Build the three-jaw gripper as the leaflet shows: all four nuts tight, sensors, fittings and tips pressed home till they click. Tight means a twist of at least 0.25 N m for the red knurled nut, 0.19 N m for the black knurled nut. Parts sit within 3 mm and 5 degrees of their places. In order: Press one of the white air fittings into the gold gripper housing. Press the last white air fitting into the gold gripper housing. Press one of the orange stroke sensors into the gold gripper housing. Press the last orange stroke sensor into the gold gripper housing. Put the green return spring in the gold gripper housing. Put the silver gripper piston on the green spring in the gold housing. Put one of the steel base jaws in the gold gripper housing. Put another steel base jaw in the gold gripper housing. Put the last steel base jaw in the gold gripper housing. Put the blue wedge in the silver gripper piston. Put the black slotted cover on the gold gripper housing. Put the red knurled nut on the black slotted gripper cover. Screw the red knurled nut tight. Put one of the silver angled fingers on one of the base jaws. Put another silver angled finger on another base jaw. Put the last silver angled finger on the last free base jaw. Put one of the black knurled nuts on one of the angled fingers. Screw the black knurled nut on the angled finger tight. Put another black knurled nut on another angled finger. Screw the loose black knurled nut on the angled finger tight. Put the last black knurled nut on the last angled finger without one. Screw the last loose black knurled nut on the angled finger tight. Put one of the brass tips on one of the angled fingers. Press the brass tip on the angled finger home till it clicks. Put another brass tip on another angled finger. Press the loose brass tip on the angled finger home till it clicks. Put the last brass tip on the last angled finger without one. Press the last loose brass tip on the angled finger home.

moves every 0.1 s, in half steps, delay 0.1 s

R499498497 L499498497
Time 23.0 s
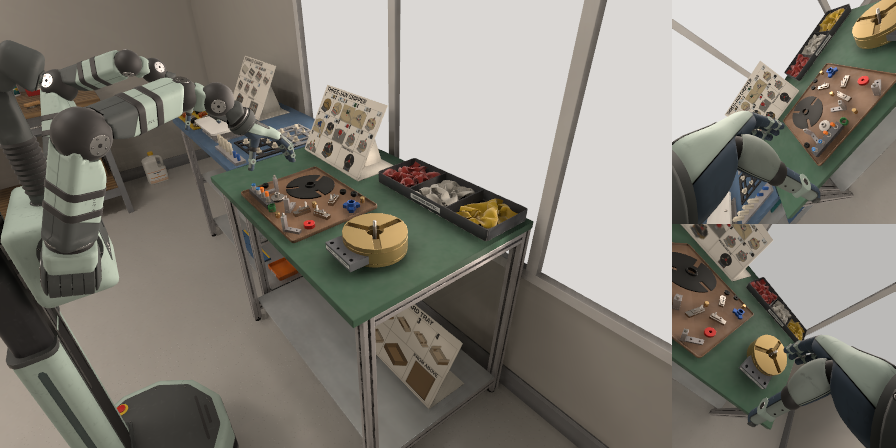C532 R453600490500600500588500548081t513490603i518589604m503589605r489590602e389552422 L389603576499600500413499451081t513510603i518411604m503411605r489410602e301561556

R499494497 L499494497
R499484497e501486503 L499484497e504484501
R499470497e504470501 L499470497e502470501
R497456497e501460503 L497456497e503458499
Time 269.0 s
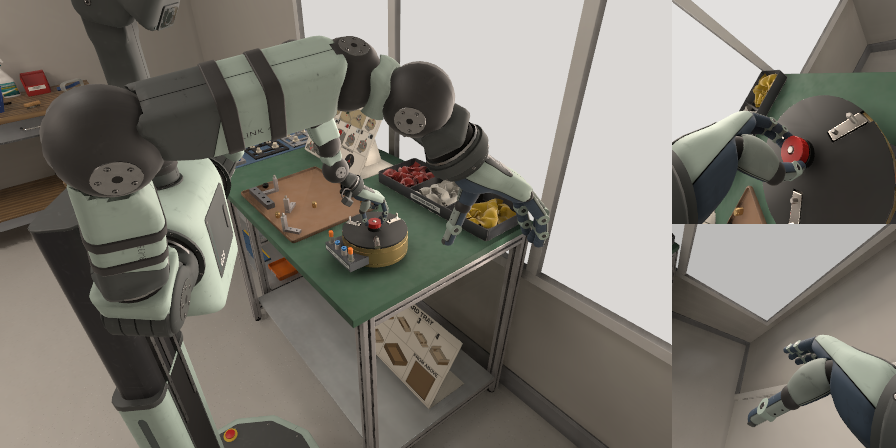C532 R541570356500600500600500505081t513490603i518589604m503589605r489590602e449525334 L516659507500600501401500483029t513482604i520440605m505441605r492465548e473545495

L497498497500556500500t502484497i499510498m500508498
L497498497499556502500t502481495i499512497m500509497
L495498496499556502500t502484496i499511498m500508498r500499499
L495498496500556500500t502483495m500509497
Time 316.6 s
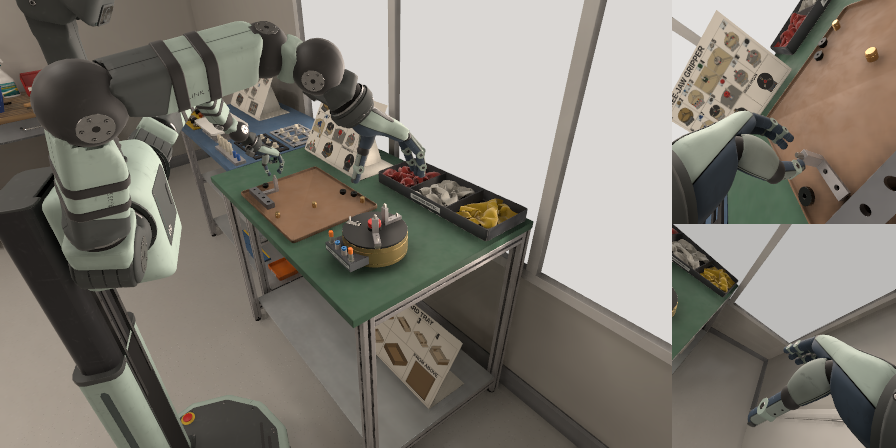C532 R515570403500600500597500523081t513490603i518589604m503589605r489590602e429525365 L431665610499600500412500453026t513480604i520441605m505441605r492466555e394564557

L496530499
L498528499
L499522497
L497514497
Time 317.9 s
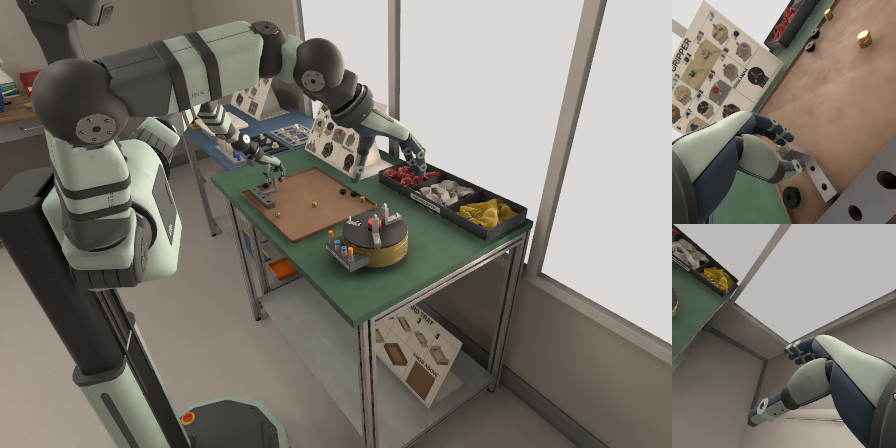C532 R515570403500600500597500523081t513490603i518589604m503589605r489590602e429525365 L431674610500600499411500454026t513480604i520441605m505441605r492466555e394572560

Lt500498500i500502500m500502500
Lt500495500i500505500m500505500
Li500505500m500505500
Lt500495500i500506500m500505500
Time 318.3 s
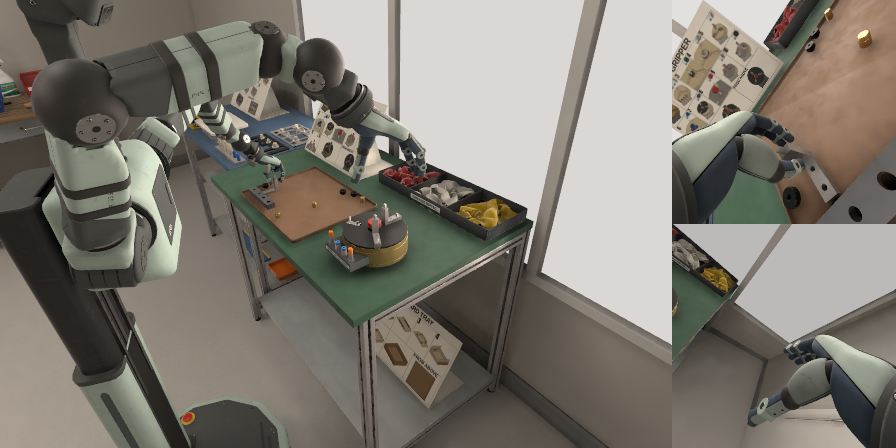C532 R515570403500600500597500523081t513490603i518589604m503589605r489590602e429525365 L431674610499600500411499454021t513478604i520444606m505444605r492466555e394572560

Lt500496500i500506500m500505500
Lt500496500i500506500m500505500
Lt500496500i500506500m500505500
Lm500506500
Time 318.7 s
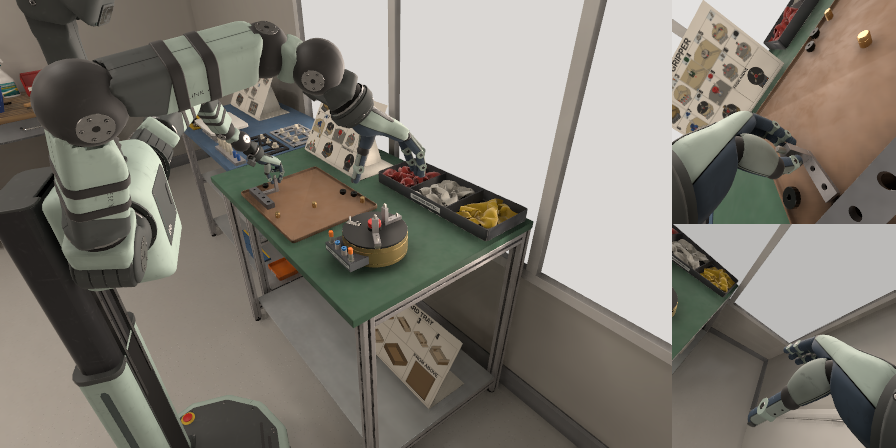C532 R515570403500600500597500523081t513490603i518589604m503589605r489590602e429525365 L431674610499600500411499454011t513473605i520450606m505449606r492466555e394572560

Lt500498499i500502499m500501499
Lt500493498i499503498m500502498
Lt501488496i499505498m500503497r500500498
Lt501487496i499506498m500505498
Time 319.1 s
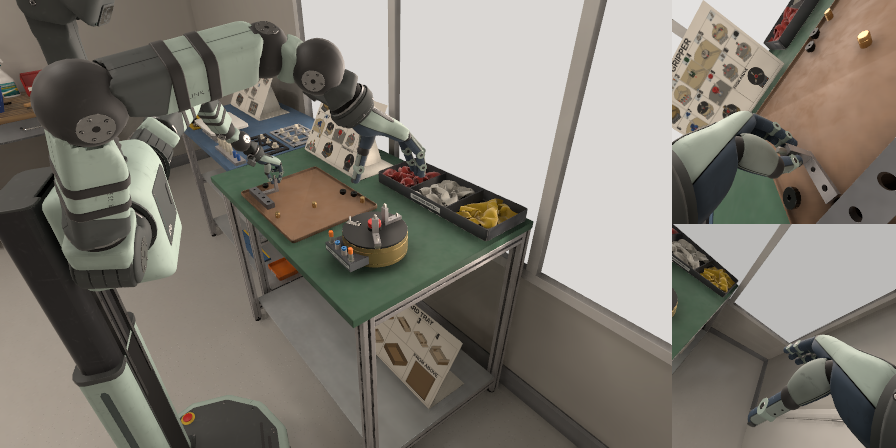C532 R515570403500600500597500523081t513490603i518589604m503589605r489590602e429525365 L431674610499600500411499454009t513473605i520452606m505451605r492466555e394572560

Lm500505498r500500497
hold
L499494497r500500498
L499492497i498506498r500500498
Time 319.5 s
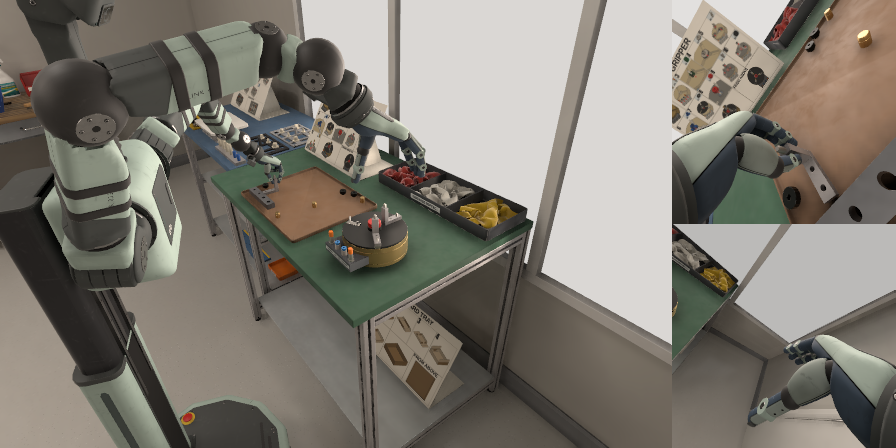C532 R515570403500600500597500523081t513490603i518589604m503589605r489590602e429525365 L431674610499600500411499454008t513472604i521452606m506451605r492466552e394572560

L499488497
L499484497r500500498
L499478497
L499472496r500500498
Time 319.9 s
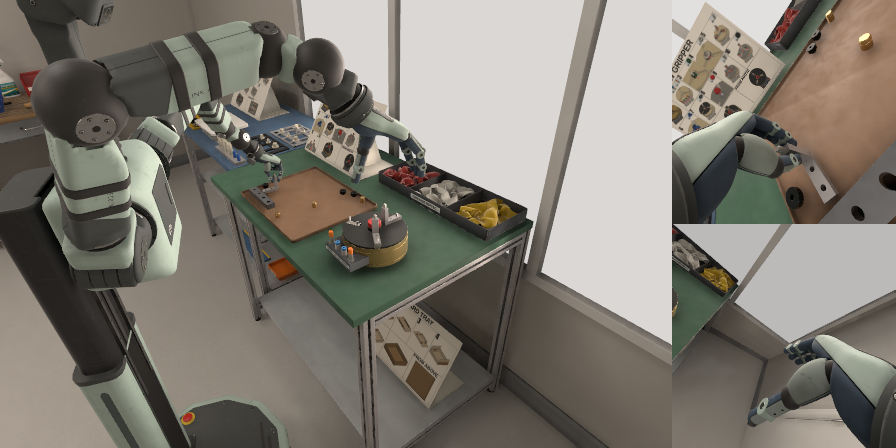C532 R515570403500600500597500523081t513490603i518589604m503589605r489590602e429525365 L431671610500600500411499454008t513472604i520452606m506451605r492466550e394569559

L503462492500502500500
L508456484500504500500
L522456465500510500500r500499499
L539458446500514500500
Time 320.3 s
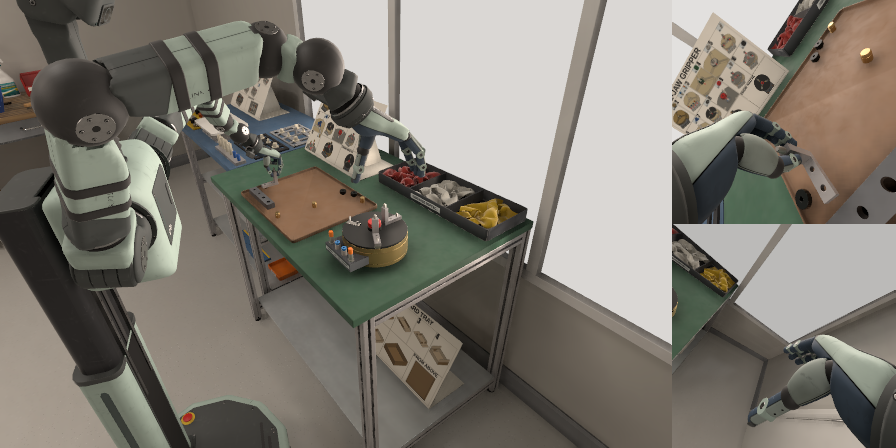C532 R515570403500600500597500523081t513490603i518589604m503589605r489590602e429525365 L432665608500600499411500455008t513472604i520452606m506451605r492466548e395564557

L554458425500520500500
L563460413500524500500
L568458409500526500500r500499499
L567460406500526500500
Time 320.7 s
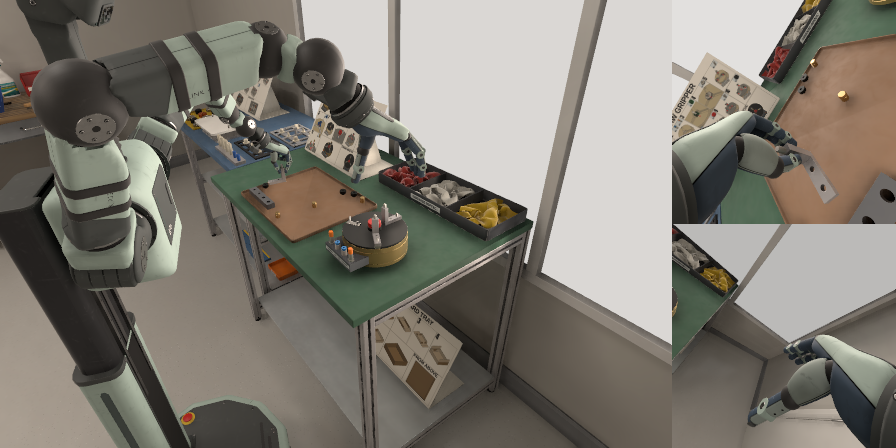C532 R515570403500600500597500523081t513490603i518589604m503589605r489590602e429525365 L446655591500600500404500471008t513472604i520452606m506451605r492465548e404551548

L567462406500524500500e532462456
L567462406500524500500
L566464408500526500500
L567464406500526500500
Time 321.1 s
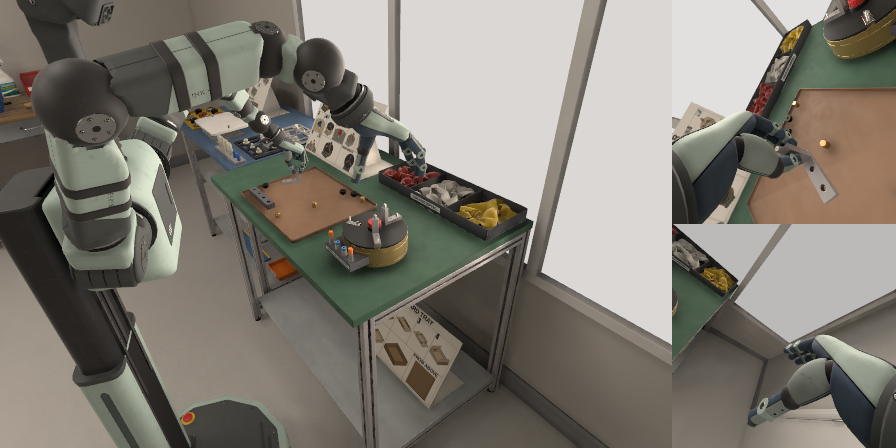C532 R515570403500600500597500523081t513490603i518589604m503589605r489590602e429525365 L459648574500600500401500486008t513472604i520452606m506451605r492464547e409545540

L570466403500526500500
L568468405500526500500
L570470405500526500500
L569472407500526500500
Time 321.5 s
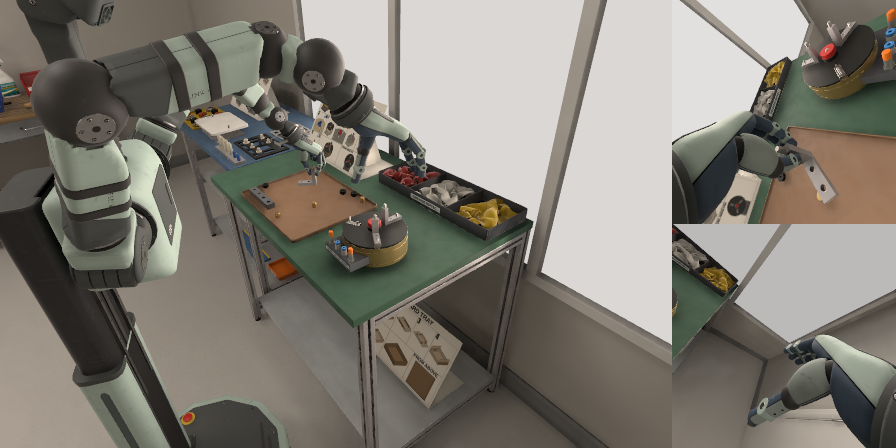C532 R515570403500600500597500523081t513490603i518589604m503589605r489590602e429525365 L475641554500600500400500506008t513472604i520452606m506451605r492464547e416540529

L567474406498526499500
L567474406498526499500
L570474403501526498500
L570478405501526498500
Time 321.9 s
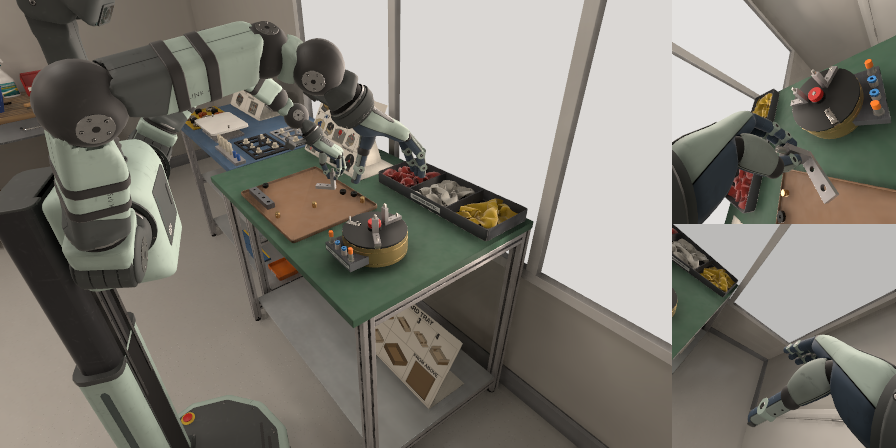C532 R515570403500600500597500523081t513490603i518589604m503589605r489590602e429525365 L491635534500600500403500526008t513472604i520452606m506451605r492464547e423539519

L566482408500526500500
L562492415500524500500
L541526442500516500500
L518558472498508499500
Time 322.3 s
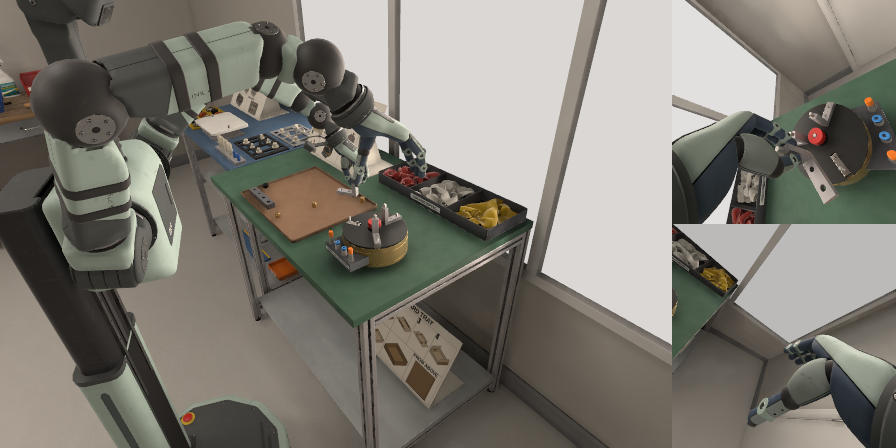C532 R515570403500600500597500523081t513490603i518589604m503589605r489590602e429525364 L507632514500600501410499544008t513472604i520452606m506451605r492464547e431543511

L505562491
L500554500501500498500t502489497
L497534501
L496520501
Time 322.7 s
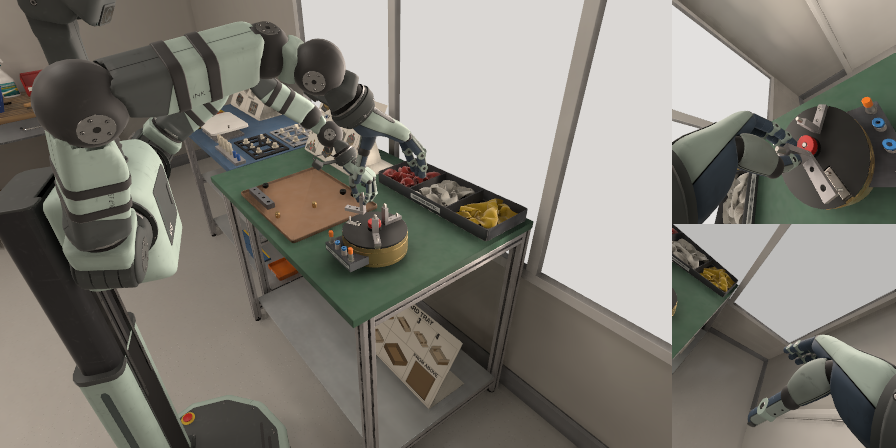C532 R515570403500600500597500523081t513490603i518589604m503589605r489590602e428525364 L510644510500600500412500547008t513472604i520452606m506451605r492464547e437551511

hold
L497502501
hold
hold
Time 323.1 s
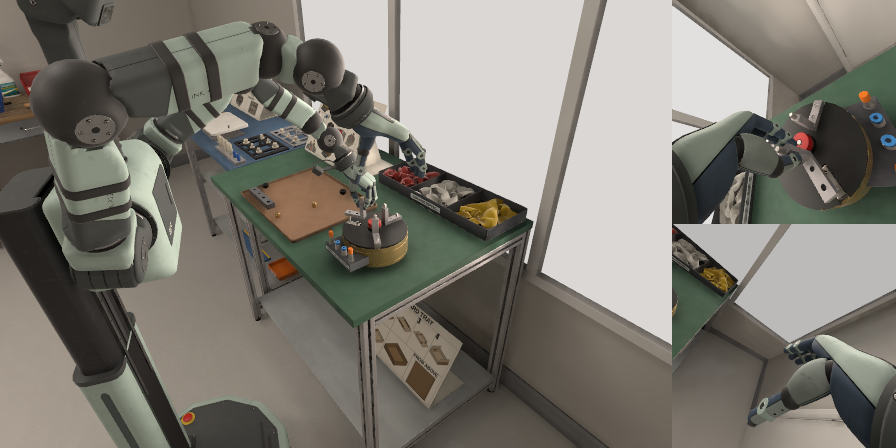C532 R515570403500600500597500523081t513490603i518589604m503589605r489590602e428525364 L509647510500600501412500547008t513472605i520452606m506452605r492464547e439553511

hold
hold
L496498501
hold
hold
L497498501
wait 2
L496500501498500499500
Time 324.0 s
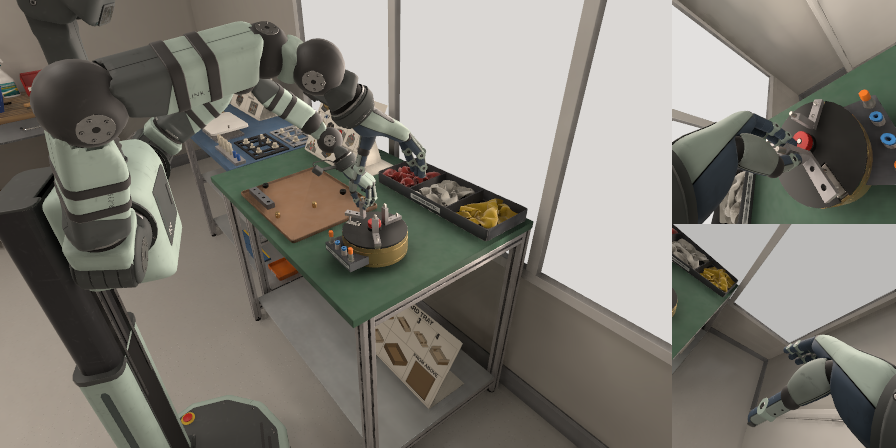C532 R515570403500600500597500523081t513490603i518589604m503589605r489590602e428525364 L509647511500600501412500547008t513472605i520452606m506452605r492464547e438553511

L496504501496500501500
L497506501
L497508501
L498510499
